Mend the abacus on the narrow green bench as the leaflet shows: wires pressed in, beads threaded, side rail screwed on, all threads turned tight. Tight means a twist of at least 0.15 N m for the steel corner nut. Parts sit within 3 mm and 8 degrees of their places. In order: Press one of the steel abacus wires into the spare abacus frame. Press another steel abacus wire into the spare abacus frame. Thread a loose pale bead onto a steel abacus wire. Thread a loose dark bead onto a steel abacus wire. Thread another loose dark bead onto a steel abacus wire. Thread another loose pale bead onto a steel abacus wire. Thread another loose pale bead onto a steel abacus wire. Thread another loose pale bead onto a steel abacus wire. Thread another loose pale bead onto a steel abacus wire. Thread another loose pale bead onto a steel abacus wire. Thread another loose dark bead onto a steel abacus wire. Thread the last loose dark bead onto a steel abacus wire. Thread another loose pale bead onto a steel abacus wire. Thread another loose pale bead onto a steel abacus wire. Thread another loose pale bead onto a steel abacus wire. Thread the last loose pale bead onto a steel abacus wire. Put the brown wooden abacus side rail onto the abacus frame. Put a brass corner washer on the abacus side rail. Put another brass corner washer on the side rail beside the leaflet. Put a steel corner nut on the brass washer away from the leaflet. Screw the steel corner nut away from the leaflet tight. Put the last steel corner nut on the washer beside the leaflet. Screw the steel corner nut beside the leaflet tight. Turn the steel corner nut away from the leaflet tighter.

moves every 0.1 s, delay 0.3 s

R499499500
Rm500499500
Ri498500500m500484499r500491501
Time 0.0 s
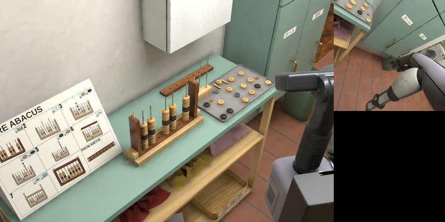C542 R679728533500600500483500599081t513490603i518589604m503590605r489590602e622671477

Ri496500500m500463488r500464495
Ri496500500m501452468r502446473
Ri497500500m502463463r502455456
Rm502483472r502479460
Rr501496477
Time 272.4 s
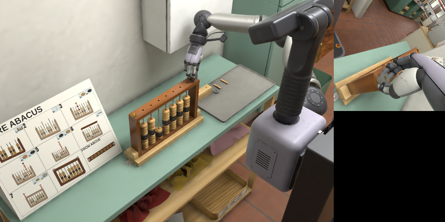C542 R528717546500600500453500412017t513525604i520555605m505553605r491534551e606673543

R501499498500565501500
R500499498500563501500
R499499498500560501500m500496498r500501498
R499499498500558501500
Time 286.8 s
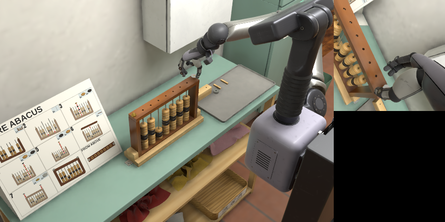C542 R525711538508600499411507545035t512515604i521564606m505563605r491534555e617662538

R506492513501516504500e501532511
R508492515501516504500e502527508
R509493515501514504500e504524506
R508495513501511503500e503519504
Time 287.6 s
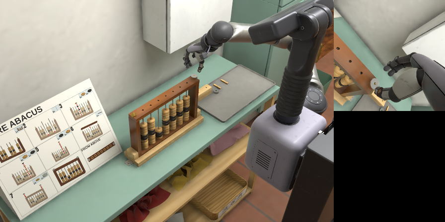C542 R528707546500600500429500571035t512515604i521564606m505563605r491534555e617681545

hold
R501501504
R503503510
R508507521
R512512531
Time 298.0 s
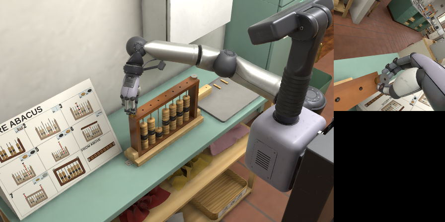C542 R476714495500600500472500404018t512523604i520554605m505554605r491536547e552685518

R500501499
R501502499
hold
R501500500
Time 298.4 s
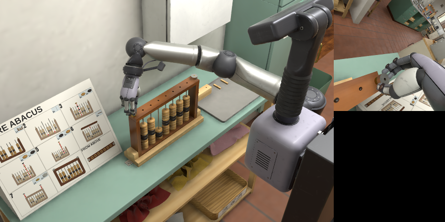C542 R476715495500600500473500404018t512523604i520554605m505554605r491536547e551685518

hold
hold
hold
hold
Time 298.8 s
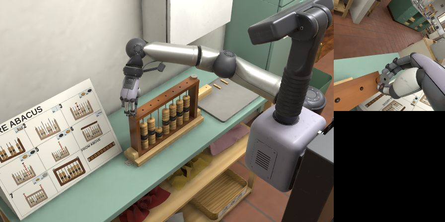C542 R476715495500600500473500404018t512523604i520554605m505554605r491536547e552686518

R501501499i499496499m500493498
R501502499
R501503499
R501502500500503500500t500508498i499498499m500494498
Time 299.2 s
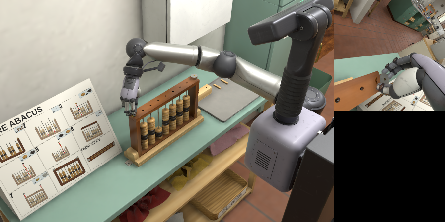C542 R476715495500600500473500404018t512523604i520554605m505554605r491536547e552686518

R501501500501522500500t500507498m500495498e516502521
R501500500501543500500
R501500500500558500500t501508498e537488536
R501500499499563501500t501510498i500497499m499493497
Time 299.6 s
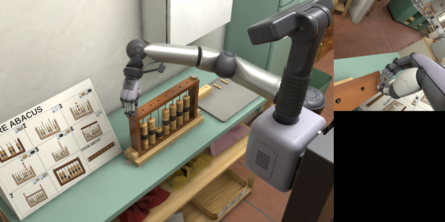C542 R476716495500600500465500406018t512523604i520554605m506554605r491536547e553686521

R501500499499564501500i500496499m499492497
R501500499499563501500
R501500499500563501500e507453485
R500501499500563501500
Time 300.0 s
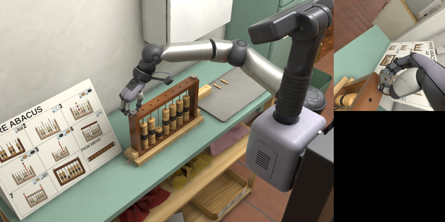C542 R476716495501600501411501454018t512524604i520554605m505554605r491536547e565679530

R500501499500565501500
R500500500500566501500e477473457
R500500500501568500500
R500500500501568500500e466496450
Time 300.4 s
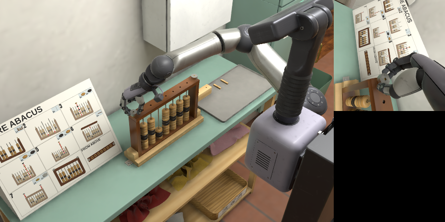C542 R476716495501600499404501529017t512524604i520554605m505554605r491536547e565663522

R500500500501556500500t500505499i499498500m500496499
R500500499501533500500t500501500i500501500m500501500
R501500500501513500500t500499500i500502500m500502500
R501500500t501498500i500503500m500503500
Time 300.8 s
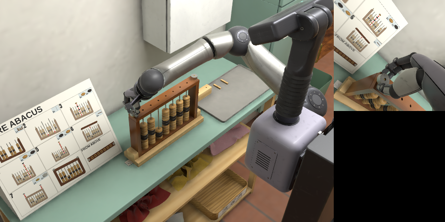C542 R476716495500600499454501589018t512523605i520553605m505554605r491536547e555659506

Rt500497500i500504500m500504500
Rt500497500
hold
Ri500501500r500499504
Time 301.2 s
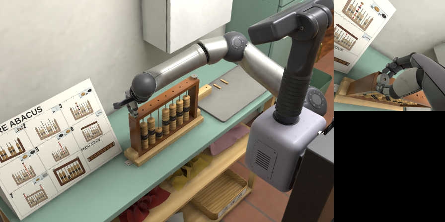C542 R476717495500600500465500594023t512521605i520556605m505557605r491536547e553660503

Ri500501500m500501500r500498505
Rr500498506
R500500499500488500500t501500500i500501501r500499505
R500500499500466500500e518497527
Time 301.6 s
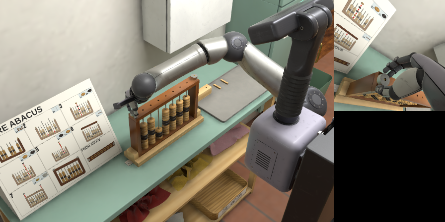C542 R476717495500600500465500594028t512519605i520559605m505559605r491535550e553660503

R501500500500446500500i500501500r500500502
R502499500499435500500e532507550
R502499500499433500500
R501499499499434500500e524528545
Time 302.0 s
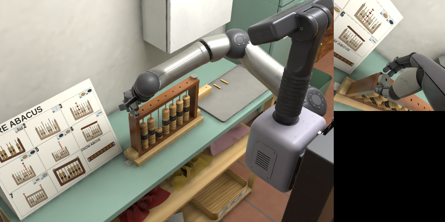C542 R476717495501600500436500577028t513519605i520560606m505560605r491534555e558659511

R500500499500435501500
R499500500500437501500
R499500501499438501500r500500501e496546517
R499499501499437500500
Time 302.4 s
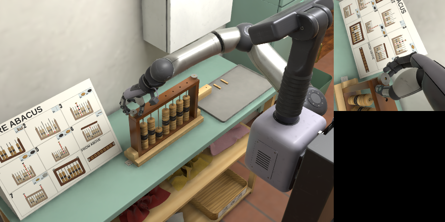C542 R476717494501600500400501506029t513519605i520560605m505560605r491534555e567667526

R500500500499436500500t500506500i500496500m500495500
R500500499500436500500e465529475
R500500498500439501500t500506500i500496500m500495500
R500500498500457501500t500501500i499500500m500499500
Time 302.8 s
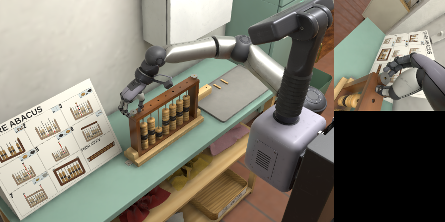C542 R476717495501600500424501435027t513520605i520560605m505559605r491534556e563681529

R501499498500477501500t500504499i499498500m500499499r500500499
R501499499500493500500t500509497i499497499m500497498r500500497
R501499500i500496499m500496498
Rt500507498i500498499m500497499
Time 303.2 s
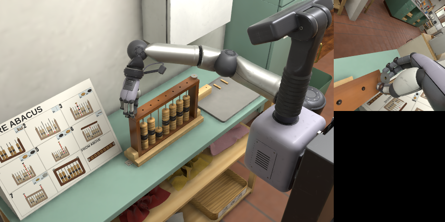C542 R476717495500600500472500404021t513523605i520557605m505556605r491534556e552686519

R500499499501503500500t500507498i500497499m500495499r500500498
R500499499501520500500r500500498
R501499499501541500500r500500498e531495534
R501499499500557501500
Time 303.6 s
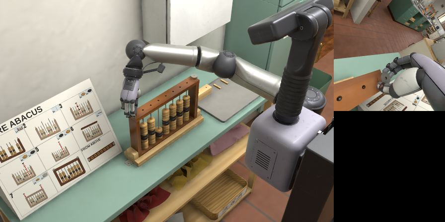C542 R476717495500600500472500404019t513525604i520556605m505555605r491534553e552686518

R502499499500563501500t500509498r500500498
R502499498499563501500t501510498i499497500
R501499498499562501500t501511497i499496499m500494498r500501498
R501499498499562501500r500501498e508450482
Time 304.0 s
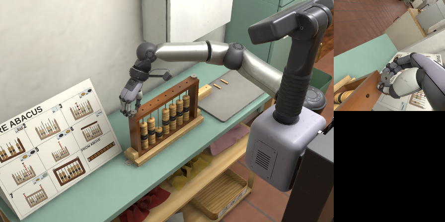C542 R476717495501600501423501436018t513524604i520556605m505555605r492534551e563681529

R500499499500563501500
R500499499500565501500r500501498e487462461
R500499499500567501500
R499499499500568501500e472483450
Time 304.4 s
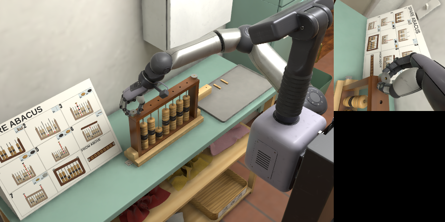C542 R476717495501600500400501507018t513525604i520556605m505555605r491535548e567664525

R499499500501568501500
R500499499501557501500t501506499i500498500m500497499e471504456
R500499499501535501500t500501500i500499500m500499500
R501499499500515500500t500499500i500501500m500501500
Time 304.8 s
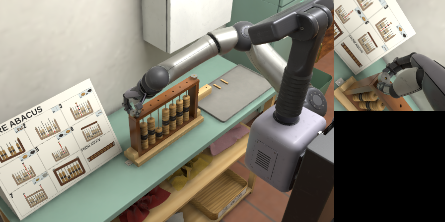C542 R476717495501600499438501578018t513525604i520555605m505555605r491536547e558656508

Rt500498500i500503500m500503500
Rt501497500i500505500m500504500
hold
Ri500501500
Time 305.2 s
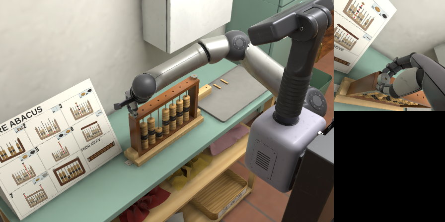C542 R476717495500600500465500594021t513522605i520557605m505557605r491536547e554657501

Rt500498500r500499504
R500500500500489500500
R500500500500468500500r500500505
R501499500500448500500i500501501r500499505e527496542
R502499500500436500500
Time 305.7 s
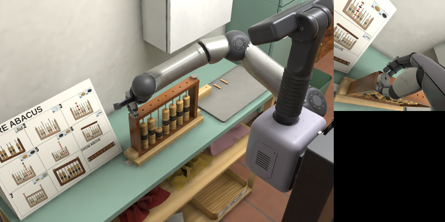C542 R476717494500600500464500593027t513520605i520559605m505560606r492535549e554657501

R502499500499433500500r500499503
R501500500499434500500e524528549
R500499500499436500500
R499500501500437501500
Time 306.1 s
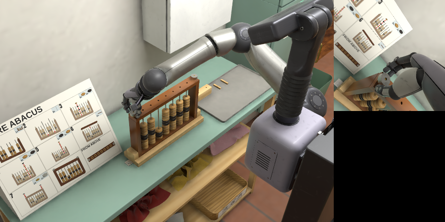C542 R476717495501600500416501555028t513519605i520560606m505560606r492534554e564657516

R499499501499438501500e496549522
R499500500499437501500
R499500500499436500500t500505500i500494500m500495500
R499500499500436500500t500506500i500493500e467534478
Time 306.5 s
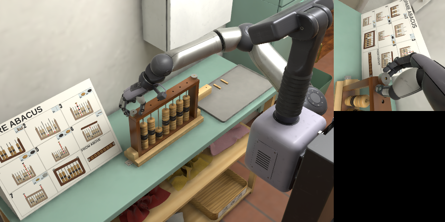C542 R476717495501600501402501479028t513519605i520560606m505560606r492534555e567671529

R499499498500438501500i500493500m500494500
R500500498500454501500t500502499i500497499m500499499
Rt500505498i499495498m500499499r500500499
R502499499500492500500t500510497i499494498m500498498r500500497
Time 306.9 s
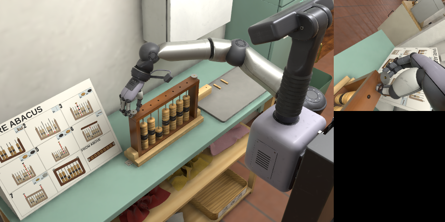C542 R476717495501600500445501417020t513523605i520557606m505556606r492534555e556684523

Rt500511497m500497499
Rt500507498i499496499
R500499499501502500500r500500498
R500499499501518500500r500500498
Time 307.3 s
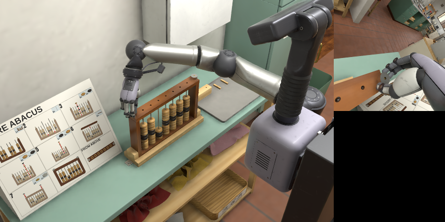C542 R476717495500600500473500404018t513524604i520555605m505555605r492534553e552685518

R501499500501539500500r500500498e528494532
R501499500500556501500
R502499499500562501500t501508498r500501498
R502499499499563501500t501509498i500495499m500496499
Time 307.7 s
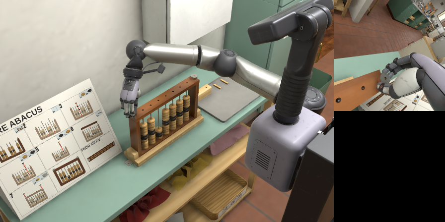C542 R475717495501600501461501408019t513523604i520555605m505555605r492534551e556684523

R502499499499563501500t501510498r500501498
R501499499499563501500m500495498r500501498e510445479
R501499499500563501500
R500499499500564501500t502510497i498494498r500501499e489458457
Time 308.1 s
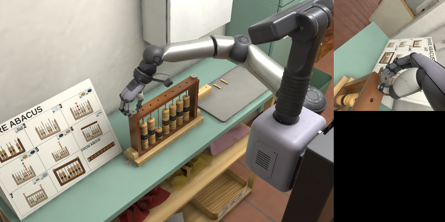C542 R476717495501600501409501459018t512524604i520555605m505555605r492535549e567671528

R500499499500566501500
R500499500500568501500e474482447
R500499500501568501500
R500499499501559501500t501506498i499497499m500497499e470505454
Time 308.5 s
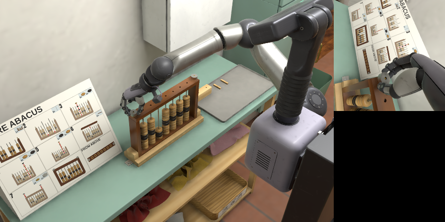C542 R476717495501600500410501544017t512525604i521555605m505555605r491536547e564655515

R500499499501538500500t500501500i500499500m500499500
Rt500499500i500501500m500501500
R501499500t500498500i500503500m500503500
Rt500497500i500504500m500504500
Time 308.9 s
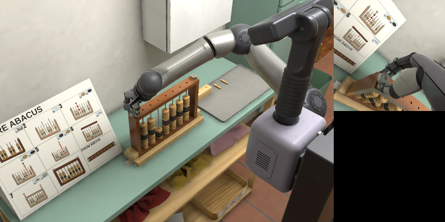C542 R476717495500600500457500590018t512524604i520555605m505555605r491536547e555654499

Ri500504500
hold
Rt501498500m500501500r500499504
R500499499500491500500m500501500
